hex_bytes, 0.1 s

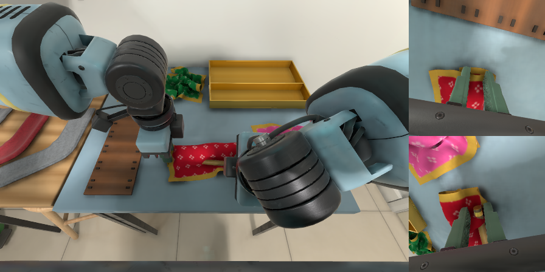R 78 343 168, -1 87 49, -5 49 -87, 21. L -84 343 199, 1 100 0, 0 0 100, 20. Base. Head 0 54. Camera 364, 0 81 58, 100 0 0

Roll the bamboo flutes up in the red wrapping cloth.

7FE7FF806800800800CDC7FE7FF81B800800800D06800800800800800
